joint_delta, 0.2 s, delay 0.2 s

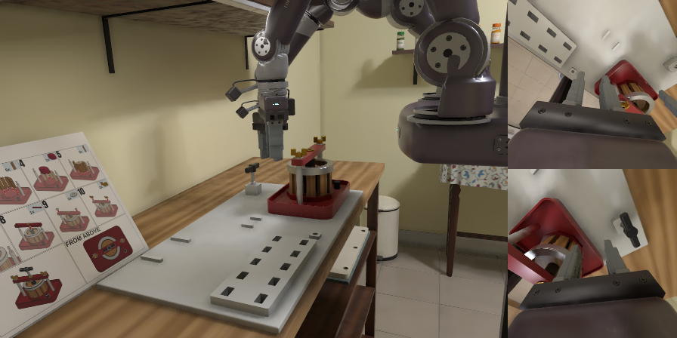R joints -14 39 23 78 0 40 128, 503 -74 991, -1 0 -100, 92 -40 -1, 44. L joints -8 12 32 103 1 33 -142, 404 142 1051, 0 -1 -100, 52 -85 1, 30. Torso joints 815. Base. Camera 80 936 1222, 42 -88 -24, -91 -42 -5

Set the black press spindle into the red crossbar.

R520599455388503548342503 L503502500499495499510500 B500500500
